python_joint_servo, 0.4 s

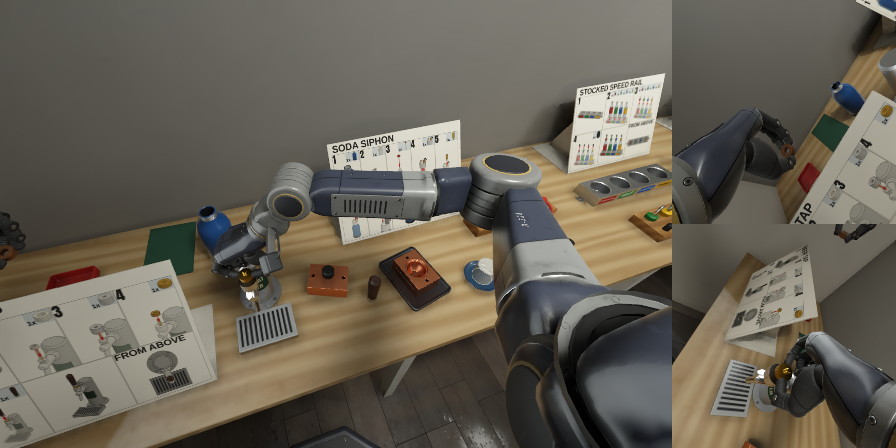R joints 23 79 -92 91 84 -52 -8, 453 54 220, 0 -1 -100, 26 97 -1, 11, tips 18 28 106, 18 65 108, 6 44 66, -10 40 59, -21 40 53. L joints 68 55 -38 109 59 -89 -19, 492 364 378, 32 12 -94, -89 39 -25, 14, tips 15 -31 125, 23 -60 125, 6 -60 125, -10 -43 56, -22 -42 51. Torso joints 668. Base. Head -17 49. Camera 108 -22 727, 63 -20 -75, -30 -95 0
right.servo_j([0.405, 1.382, -1.601, 1.592, 1.465, -0.911, -0.146])
right.gripper.move(0.011)
right.move_thumb(0.018, 0.028, 0.106)
right.move_index(0.018, 0.065, 0.108)
right.move_middle(0.006, 0.044, 0.066)
right.move_ring(-0.010, 0.040, 0.059)
right.move_little(-0.021, 0.040, 0.053)
left.servo_j([1.183, 0.960, -0.670, 1.904, 1.029, -1.560, -0.326])
left.gripper.move(0.014)
left.move_thumb(0.015, -0.031, 0.125)
left.move_index(0.023, -0.060, 0.125)
left.move_middle(0.006, -0.060, 0.125)
left.move_ring(-0.010, -0.043, 0.056)
left.move_little(-0.022, -0.042, 0.051)
torso.move(0.668)
base.move(0.000, 0.000, 0.000)
head.move(-0.302, 0.849)

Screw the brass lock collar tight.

right.servo_j([0.354, 1.358, -1.630, 1.777, 0.864, -1.111, 0.886])
right.gripper.move(0.000)
right.move_thumb(0.018, 0.035, 0.104)
right.move_index(0.019, 0.054, 0.103)
right.move_middle(0.006, 0.045, 0.062)
right.move_ring(-0.010, 0.041, 0.057)
right.move_little(-0.021, 0.042, 0.051)
left.servo_j([1.182, 0.958, -0.672, 1.903, 1.027, -1.559, -0.327])
left.gripper.move(0.000)
left.move_thumb(0.015, -0.042, 0.122)
left.move_index(0.022, -0.055, 0.124)
left.move_middle(0.006, -0.055, 0.124)
left.move_ring(-0.011, -0.043, 0.055)
left.move_little(-0.021, -0.041, 0.052)
head.move(-0.299, 0.848)
